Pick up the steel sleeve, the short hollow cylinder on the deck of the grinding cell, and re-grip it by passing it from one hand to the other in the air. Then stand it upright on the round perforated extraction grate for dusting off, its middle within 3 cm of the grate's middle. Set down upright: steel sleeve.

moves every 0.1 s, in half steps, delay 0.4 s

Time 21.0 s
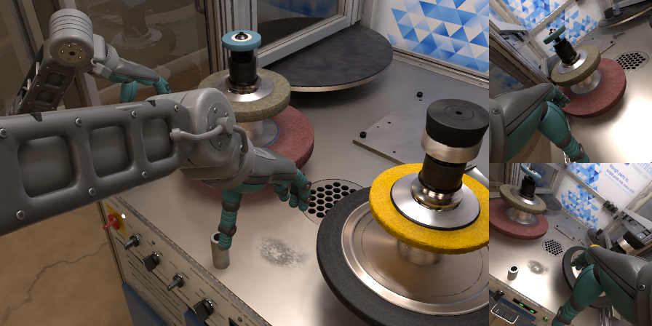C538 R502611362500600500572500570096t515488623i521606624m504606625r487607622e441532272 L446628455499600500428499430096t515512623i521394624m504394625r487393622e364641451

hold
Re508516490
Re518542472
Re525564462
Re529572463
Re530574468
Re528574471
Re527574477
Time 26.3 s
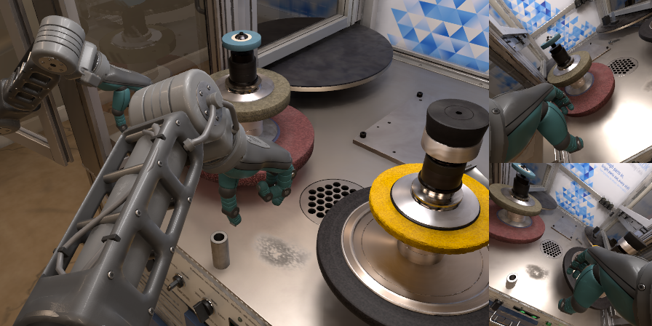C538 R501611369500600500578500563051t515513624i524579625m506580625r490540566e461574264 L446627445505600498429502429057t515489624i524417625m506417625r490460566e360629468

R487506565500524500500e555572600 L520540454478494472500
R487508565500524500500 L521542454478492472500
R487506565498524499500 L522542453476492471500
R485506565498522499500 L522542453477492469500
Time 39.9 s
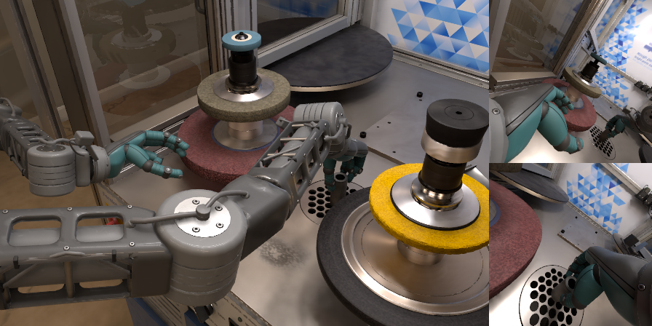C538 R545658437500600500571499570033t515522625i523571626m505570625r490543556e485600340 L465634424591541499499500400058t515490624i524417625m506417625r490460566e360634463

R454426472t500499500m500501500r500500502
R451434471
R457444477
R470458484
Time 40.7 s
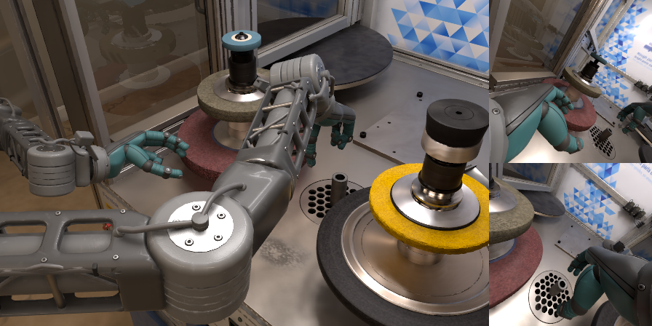C538 R534634431501600501571499570066t515506624i523587626m506587625r490540566e488590327 L465634424591541499499500400058t515490624i524417625m506417625r490460566e360634463

hold
hold
hold
R502498501
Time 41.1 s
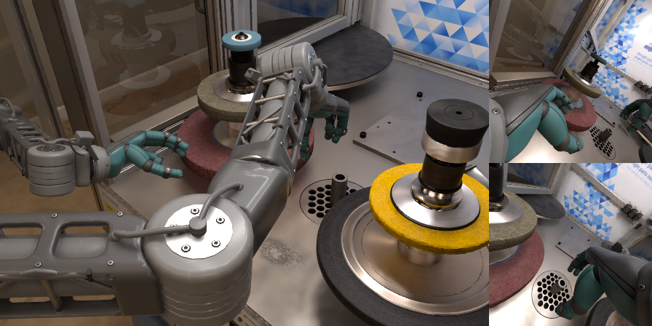C538 R532630430500600501571499570066t515506624i523587626m506587625r490540566e488589325 L465634425591541499499500400058t515490624i524417625m506417625r490460566e360634463

hold
hold
hold
hold
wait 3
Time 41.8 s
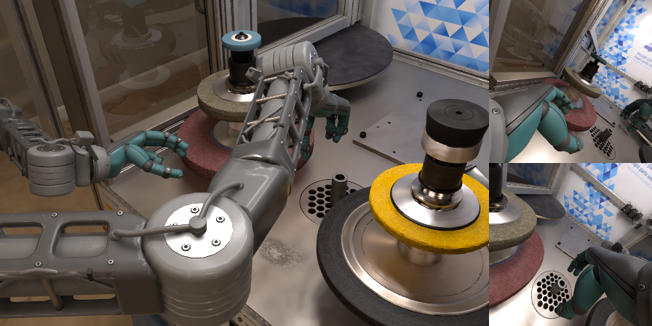C538 R532630430500600501571499570066t515506624i523587626m506587625r490540566e488589325 L465634424591541499499500400058t515490624i524417625m506417625r490460566e360634463

hold
hold
hold
hold
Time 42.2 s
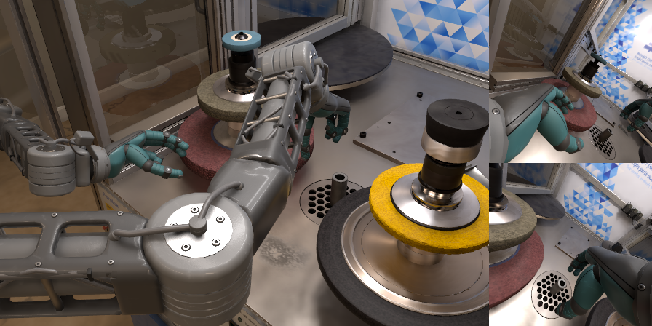C538 R532630430500600501571499570066t515506624i523587626m506587625r490540566e488589325 L465634424591541499499500400058t515490624i524417625m506417625r490460566e360634463

hold
hold
hold
hold
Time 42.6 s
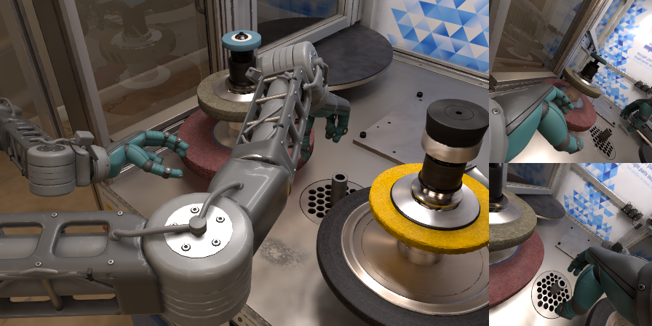C538 R532630430500600501571499570066t515506624i523587626m506587625r490540566e488589325 L465634424591541499499500400058t515490624i524417625m506417625r490460566e360634463

done
